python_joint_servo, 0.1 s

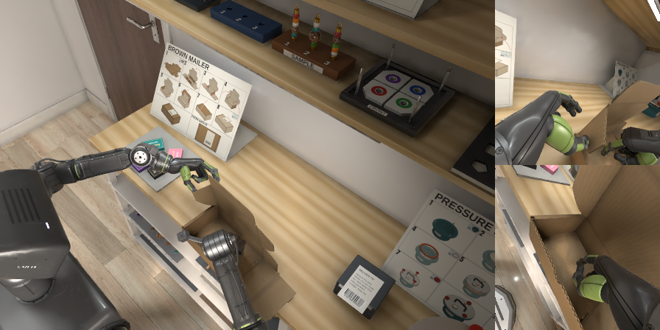R joints 43 26 -55 115 37 -92 37, 417 -47 823, -16 -8 -98, 87 45 -18, 0, tips 32 78 94, 29 109 121, 5 40 64, -10 37 59, -22 37 55. L joints 37 52 -42 102 97 -34 29, 512 120 932, -8 -86 -50, -99 14 -9, 45, tips 15 -18 124, 23 -78 125, 6 -78 125, -10 -40 66, -21 -39 60. Torso joints 379. Base. Camera 73 -474 1876, 47 46 -75, 70 -72 0
right.servo_j([0.743, 0.447, -0.957, 2.005, 0.640, -1.609, 0.644])
right.gripper.move(0.000)
right.move_thumb(0.032, 0.078, 0.094)
right.move_index(0.029, 0.109, 0.121)
right.move_middle(0.005, 0.040, 0.064)
right.move_ring(-0.010, 0.037, 0.059)
right.move_little(-0.022, 0.037, 0.055)
left.servo_j([0.648, 0.908, -0.739, 1.780, 1.694, -0.594, 0.499])
left.gripper.move(0.045)
left.move_thumb(0.015, -0.018, 0.124)
left.move_index(0.023, -0.078, 0.125)
left.move_middle(0.006, -0.078, 0.125)
left.move_ring(-0.010, -0.040, 0.066)
left.move_little(-0.021, -0.039, 0.060)
torso.move(0.379)
base.move(0.000, 0.000, 0.000)

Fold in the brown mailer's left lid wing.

right.servo_j([0.745, 0.439, -0.970, 1.974, 0.661, -1.637, 0.635])
right.move_index(0.027, 0.094, 0.125)
left.servo_j([0.656, 0.895, -0.778, 1.825, 1.591, -0.557, 0.606])
left.gripper.move(0.049)
left.move_thumb(0.015, -0.014, 0.125)
left.move_ring(-0.010, -0.040, 0.067)
